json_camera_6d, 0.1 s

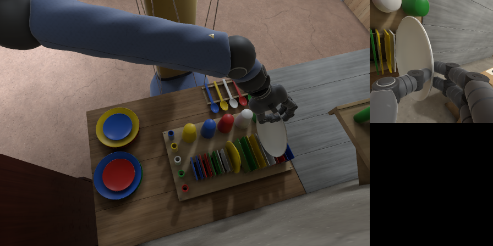R 325 -24 708, 61 36 71, 76 -52 -39, 0, tips 0 -11 176, 15 11 178, -15 10 177. Base. Camera 927, 1 -39 -92
{"arm": {"position": [0.325, -0.024, 0.708], "rotation": [-0.232, -0.775, 0.588, 0.760, -0.522, -0.387], "gripper": 0.000, "thumb": [0.000, -0.011, 0.176], "index": [0.015, 0.011, 0.178], "middle": [-0.015, 0.010, 0.177]}, "base": [0.000, 0.000, 0.000]}

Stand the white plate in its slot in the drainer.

{"arm": {"position": [0.325, -0.010, 0.722], "rotation": [-0.230, -0.773, 0.591, 0.760, -0.522, -0.388], "gripper": 0.000, "thumb": [0.000, -0.003, 0.173], "index": [0.015, 0.006, 0.176], "middle": [-0.015, 0.006, 0.176]}, "base": [0.000, 0.000, 0.000]}
